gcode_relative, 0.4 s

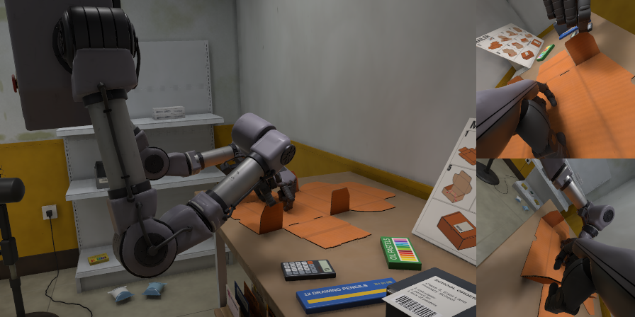R 412 -128 78, 32 -11 -94, 32 95 0, 13, tips 16 26 107, 23 65 108, 5 44 72, -11 40 64, -27 37 58. L 528 7 3, 1 -2 -100, -27 96 -2, 32, tips 16 -14 110, 24 -79 112, 5 -44 75, -11 -40 66, -27 -37 60. Base. Camera -65 -916 387, 44 87 -21, 89 -46 -5

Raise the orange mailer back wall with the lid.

T1 G91 G1 X0.0 Y-1.5 Z-18.8 A0.0 B-0.2 C0.1 S19.1
T1 M100 (thumb) -0.1 -3.6 1.6
T1 M100 (index) 0.4 3.9 1.5
T1 M100 (middle) 0.0 0.0 2.0
T1 M100 (ring) 0.0 0.0 1.1
T2 G91 G1 X0.0 Y0.0 Z0.0 A0.0 B0.0 C0.0 S38.1
T2 M100 (thumb) 0.9 0.3 -0.1
T2 M100 (index) 0.5 -1.1 -0.5
